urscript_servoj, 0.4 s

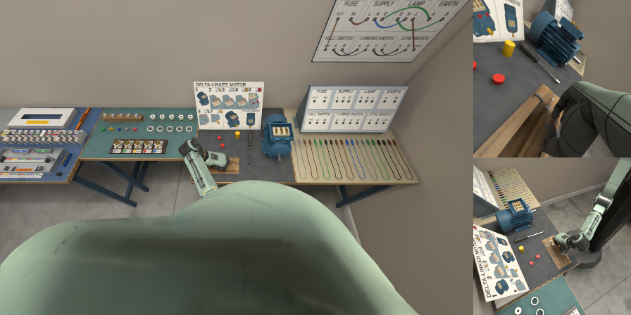R joints -48 14 80 -34 -108 107, 464 249 34, -3 0 -100, 40 -92 -2, 6, tips 22 38 128, 24 74 130, 8 52 89, -14 49 80. Torso joints 752. Base. Camera 92 21 914, 46 15 -88, 31 -95 0
servoj([-0.8293, 0.2463, 1.3888, -0.5926, -1.8827, 1.8639])
rq_move(241)
set_thumb([0.022, 0.038, 0.128])
set_index([0.024, 0.074, 0.130])
set_middle([0.008, 0.052, 0.089])
set_ring([-0.014, 0.049, 0.080])
set_torso([0.752])
set_base([0.000, 0.000, 0.0000])

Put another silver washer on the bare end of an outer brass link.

servoj([-0.8303, 0.2673, 1.3039, -0.5826, -1.8712, 1.9950])
set_thumb([0.022, 0.039, 0.128])
set_ring([-0.013, 0.048, 0.080])
set_base([0.000, 0.000, 0.0003])
